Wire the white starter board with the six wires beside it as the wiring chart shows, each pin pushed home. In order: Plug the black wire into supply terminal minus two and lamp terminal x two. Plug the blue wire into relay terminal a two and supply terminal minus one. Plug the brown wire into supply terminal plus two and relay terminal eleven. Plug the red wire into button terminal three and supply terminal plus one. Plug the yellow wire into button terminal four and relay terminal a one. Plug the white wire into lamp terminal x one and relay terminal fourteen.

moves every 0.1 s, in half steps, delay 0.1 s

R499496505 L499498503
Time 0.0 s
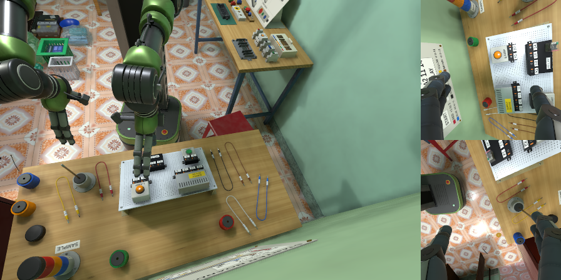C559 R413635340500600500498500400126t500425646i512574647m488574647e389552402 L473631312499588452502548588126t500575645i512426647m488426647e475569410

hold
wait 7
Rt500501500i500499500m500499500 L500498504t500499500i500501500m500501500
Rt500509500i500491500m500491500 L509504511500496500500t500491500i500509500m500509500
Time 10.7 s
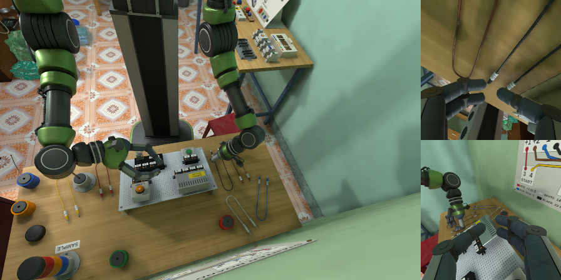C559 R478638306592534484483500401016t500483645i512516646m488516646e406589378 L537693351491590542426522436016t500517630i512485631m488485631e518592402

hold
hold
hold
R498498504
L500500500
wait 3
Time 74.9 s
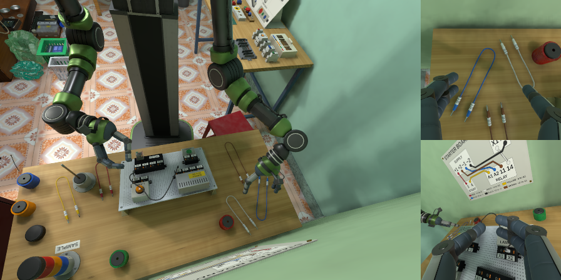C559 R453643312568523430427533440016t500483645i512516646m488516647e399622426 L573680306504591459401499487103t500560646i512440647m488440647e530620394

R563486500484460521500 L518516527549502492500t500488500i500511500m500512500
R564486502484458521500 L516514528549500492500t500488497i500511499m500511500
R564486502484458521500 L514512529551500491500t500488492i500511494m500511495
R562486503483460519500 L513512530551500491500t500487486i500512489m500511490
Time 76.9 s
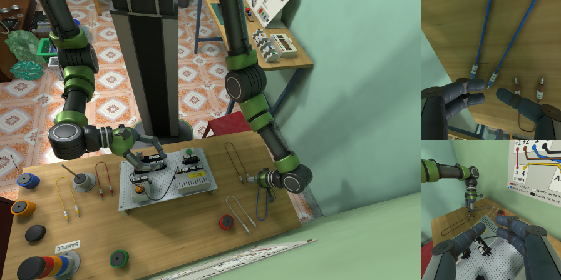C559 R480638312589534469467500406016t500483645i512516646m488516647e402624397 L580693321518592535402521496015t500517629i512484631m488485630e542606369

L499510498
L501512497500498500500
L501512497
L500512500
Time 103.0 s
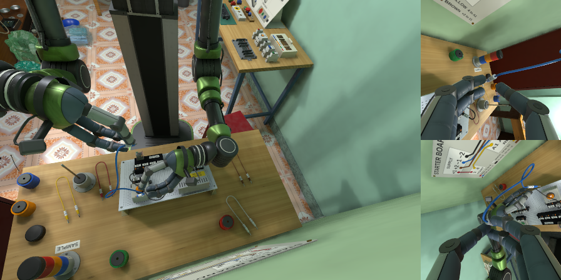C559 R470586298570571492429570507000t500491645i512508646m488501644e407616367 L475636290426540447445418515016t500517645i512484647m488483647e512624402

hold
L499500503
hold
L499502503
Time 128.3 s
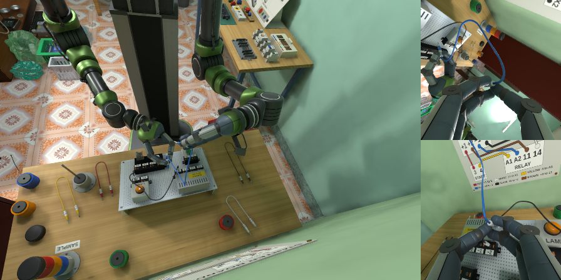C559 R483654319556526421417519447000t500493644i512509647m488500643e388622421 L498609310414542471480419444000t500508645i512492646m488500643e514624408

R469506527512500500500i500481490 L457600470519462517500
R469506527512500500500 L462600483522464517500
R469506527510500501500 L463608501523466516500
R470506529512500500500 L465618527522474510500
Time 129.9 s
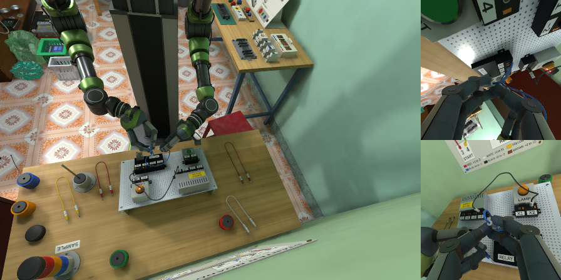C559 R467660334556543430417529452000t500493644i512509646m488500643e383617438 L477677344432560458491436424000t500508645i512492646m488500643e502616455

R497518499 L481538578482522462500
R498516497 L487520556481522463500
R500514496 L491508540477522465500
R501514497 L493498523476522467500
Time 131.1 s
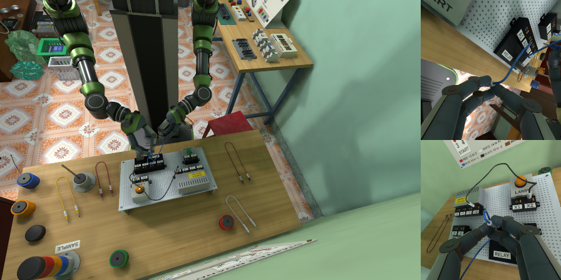C559 R466666333556545430417530453000t500493644i512508646m488500643e385618437 L473682359450574454444432452000t500508645i512492646m488500643e507609467

hold
L500500500
hold
hold
hold
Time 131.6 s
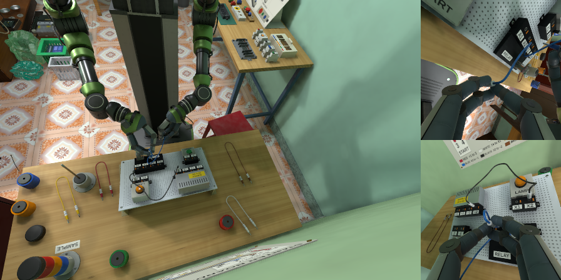C559 R466666333556545430417530453000t500493644i512508646m488500643e385618437 L473682359451574454444433452000t500508645i512492646m488500643e508609467

R502500499 L501502497
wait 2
L500500500
hold
R500500500
hold
R501504497
R501510495501502502500
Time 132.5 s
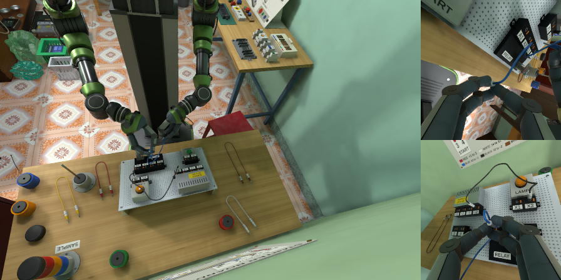C559 R466666333556545430417530453000t500493644i512508646m488500643e385618436 L474682359451574454444433452000t500508645i512492646m488500643e507609467

R502520492503502501500
R503530489504502500500
R503532489504502500500t500510496i500479489
R501526490
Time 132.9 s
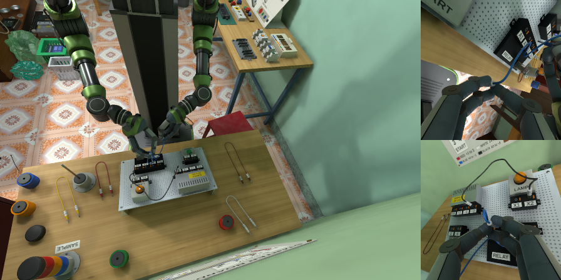C559 R467669332555546431417531454000t500493644i512508646m488500643e385618435 L474682359451574454444433452000t500508645i512492646m488500643e507609467

R500518493
hold
hold
hold
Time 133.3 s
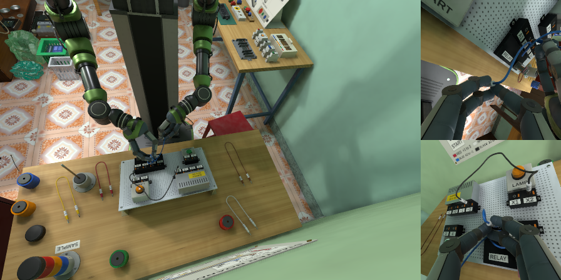C559 R467672330555547431416531455000t500492644i512508646m488500643e387619433 L474682359451574454444433452000t500508645i512492646m488500643e507609467

hold
R500500500501500502500
R500498500502500503500
hold
R500500500
R500504500
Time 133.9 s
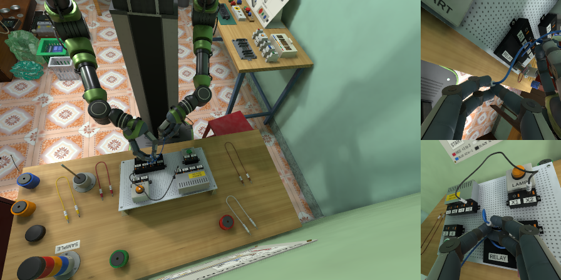C559 R467672330554548431416531455000t500492644i512508646m488500643e386619433 L474682359451574454444433452000t500508645i512492646m488500643e507609467

hold
R501504497
R501504497
R501506497
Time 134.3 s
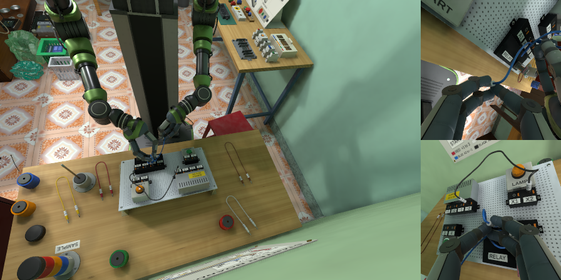C559 R467673330554548431416530455000t500492644i512508646m488500643e387619433 L474682359451574454444433452000t500508645i512492646m488500643e507609467

hold
R501506497
R501506497
Rt500516491i500485493m500494497
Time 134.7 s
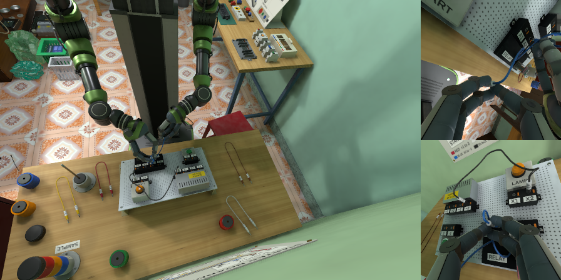C559 R467674330554548431416530455000t500492644i512508646m488500643e387620432 L474682359451574454444433452000t500508645i512492646m488500643e507609467

hold
hold
R500500500
hold
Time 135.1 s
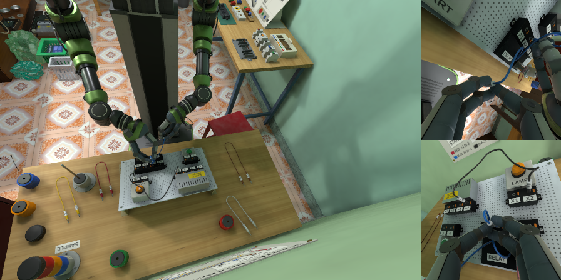C559 R467674330554548431416530455000t500494643i512509647m488500643e387620432 L474682359451574454444433452000t500508645i512492646m488500643e507609467

hold
hold
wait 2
R501506497t500522487i500477488m500487493
R501510497t500525483i500474486m500484491
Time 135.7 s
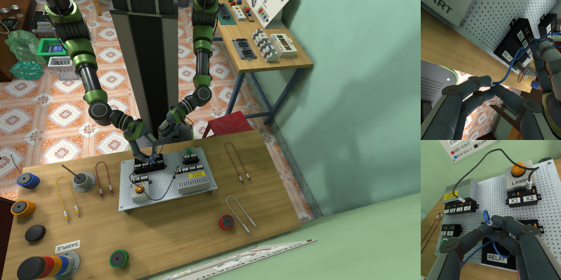C559 R467674330554548431416530455000t500494643i512509647m488500643e387620432 L474682359451574454444433452000t500508645i512492646m488500643e507609467

R501514495501500502500t500526483
R503518494
hold
Ri500473486
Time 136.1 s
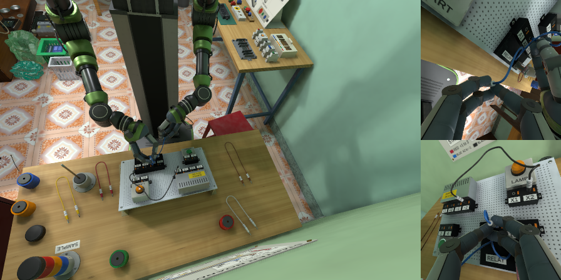C559 R467675329554548431416530455000t500495642i512509647m488498642e387620431 L474682359451574454444433452000t500508645i512492646m488500643e507609467

hold
hold
R498512497
R497514495
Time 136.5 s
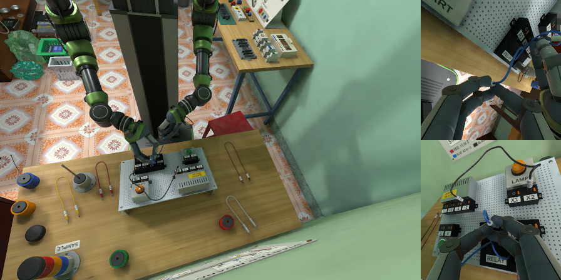C559 R467675329554548431416530455000t500495642i512509647m488498642e387620431 L473682359451574454444433452000t500508645i512492646m488500643e507609467

R497516495
R499518494
hold
hold
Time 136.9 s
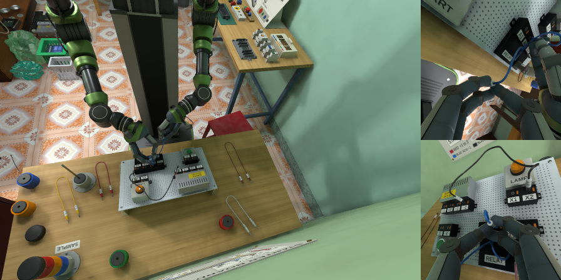C559 R467676329554548431416530455000t500495642i512508647m488498642e388620430 L473682359451574454444433452000t500508645i512492646m488500643e507609467

hold
R501516497
hold
hold
R499516494
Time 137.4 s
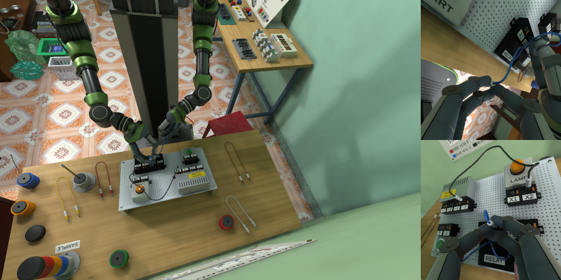C559 R467676329554548431416530455000t500495642i512508647m488498642e388620430 L473682359451574454444433452000t500508645i512492646m488500643e507609467

hold
R499516491
R502516492
R504516491
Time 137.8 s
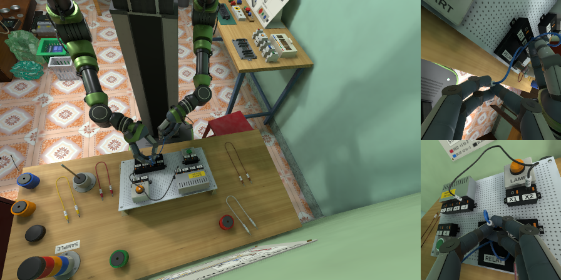C559 R467676329554548431416530454000t500495642i512508647m488498642e388620430 L474682359451574454444433452000t500508645i512492646m488500643e507609467

hold
R505518493
R506518494
hold
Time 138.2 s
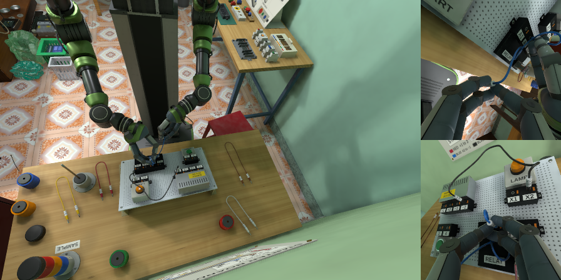C559 R467676329554548431416530455000t500495642i512508647m488498642e388620430 L473682359451574454443433452000t500508645i512492646m488500643e507609467

R502518496
R501514497
R499514498
R497514499
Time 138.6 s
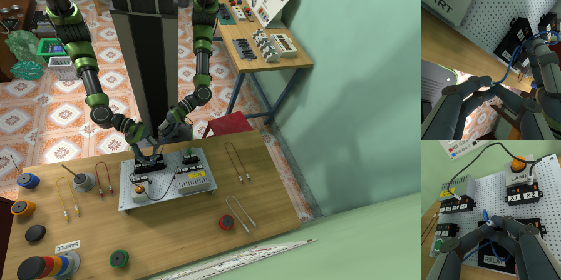C559 R467677329554548431416530455000t500496642i512509647m488498642e388620430 L473682359451574454444433452000t500508645i512492646m488500643e507609467

R496514498
hold
R497512495
R499512494
hold
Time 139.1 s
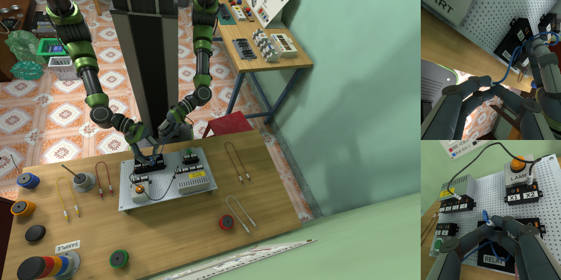C559 R467677329554548431416530454000t500495642i512508647m488498642e388620430 L474682359451574454444433452000t500508645i512492646m488500643e507609467

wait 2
R499506498t500522487i500476487m500488493
R497500502t500509495i500488493m500500498
Rt500494502i500502498m500513503
R495500503t500488503i500507499m500517504
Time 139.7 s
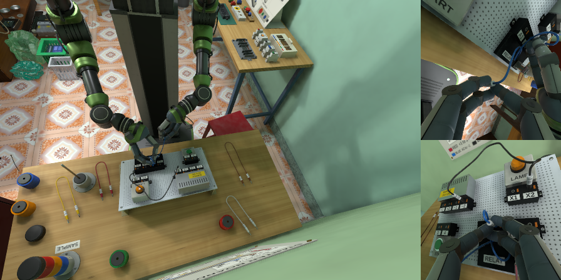C559 R467677329554548431416530455000t500495642i512509647m488499642e388620430 L474682359451574454444433452000t500508645i512492646m488500643e507609467

R488496512t500487504i500508500
R479486524t500488503i500507501 L500498500
R462468543500502500500t500496501i500503501m500504501 L503492498496500498500
R443454557t500501500 L509484492490498492500
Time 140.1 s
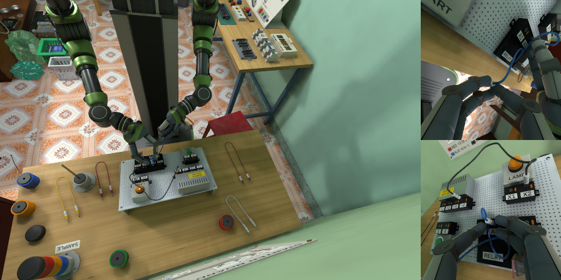C559 R465677330554549431416530455016t500482646i512516646m488514646e387620432 L474682359451574454444433452000t500508645i512492646m488500643e507609467

R419452559501510506500i500499500 L518470483484498484500
R403464552501516513500 L526454473477496476500
R400498540502520520500 L533440465472496472500
R408532528504522523500 L538432462467494468500t500487494i500520489
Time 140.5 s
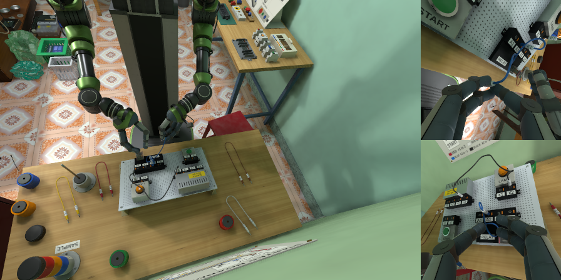C559 R454670339550551429413528459016t500483646i512516647m488515646e386613447 L476678356456573448439433457000t500508645i512492646m488500643e507608469

R423550519506520522500 L540432458465494467500
R438550513504516519500 L540434454466494466500
R455538510504512514500 L542440445466494466500
R469528506502508511500 L542446441468494465500
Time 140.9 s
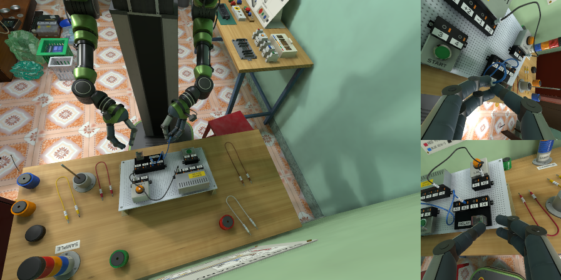C559 R440675344535557426406518469016t500483646i512516647m488516646e393609456 L483667349471569433429438467000t500507645i512492646m488500643e507606471

L546456436467492464500
R492508502 L545462434467492464500
L544470433470492464500
L541478435472494468500
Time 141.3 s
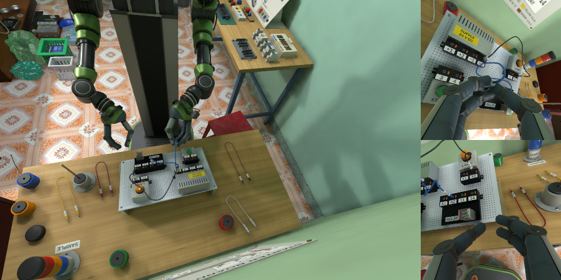C559 R436679344530559425405514473016t500483646i512516647m488516646e395608457 L490658339487559420418448475000t500507645i512492646m488500643e506608469

L536498442478496474500
L527518452484496481500
L518526464491498489500
L511526475496498493500
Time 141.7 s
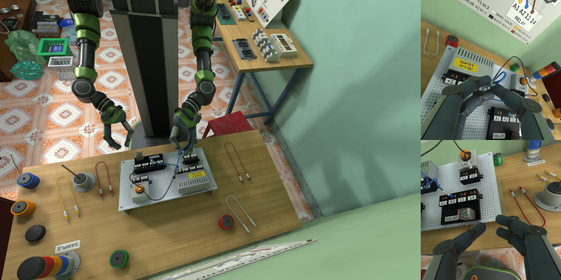C559 R436679345530560425405514473016t500483646i512516647m488516646e395608457 L496657329498549413411459479000t500507645i512492646m488500643e506611463

hold
L502510496
hold
hold
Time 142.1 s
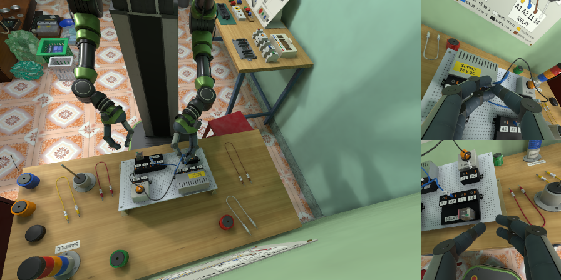C559 R436679344530560425405514473016t500483646i512516647m488516646e395608457 L498660325500547412410461479000t500507645i512492646m488500643e506613460

hold
L501506497
L501514495
L504526491
L505532488499500503500
